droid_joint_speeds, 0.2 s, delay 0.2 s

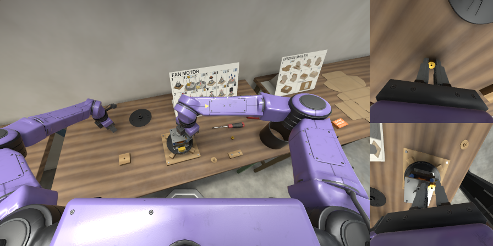R joints 88 24 83 110 55 101 105, 397 -9 167, -1 0 -100, -77 -64 1, 23. L joints 86 59 59 74 80 67 -46, 522 450 15, 0 0 -100, -64 -77 0, 17. Torso joints 832. Base. Head 0 57. Camera 120 1 714, 54 0 -84, 0 -100 0

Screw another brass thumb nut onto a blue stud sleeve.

[0.25, 0.04, 0.16, 0.06, 0.19, 0.23, -0.10, 0.76, 0.37, 0.21, -0.06, 0.51, -0.27, 0.29, 0.61, 1.00, 0.000, 0.000, 0.000, 0.00, 0.00, 0.00]
